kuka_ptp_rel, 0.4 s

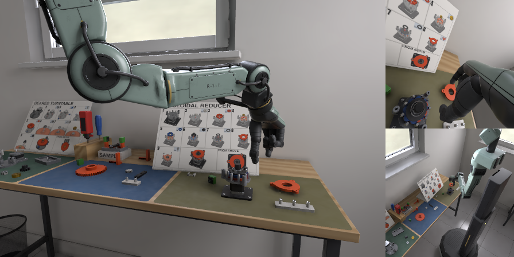R joints 39 8 88 15 -63 -25, 542 -296 898, 0 0 -100, 95 -30 -1, 44, tips 19 13 145, 20 99 147, 8 53 89, -13 49 79. Torso joints 808. Base. Camera -147 -390 1096, 89 42 -17, 43 -90 -1

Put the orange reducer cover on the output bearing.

PTP_REL {A1 -1.81, A2 5.79, A3 -9.39, A4 -11.20, A5 6.01, A6 18.73}
GRIP(59.1)
SET_thumb({thumb_x 0.5, thumb_y -7.1, thumb_z 0.8})
SET_index({index_x -0.2, index_y 7.8, index_z 0.7})
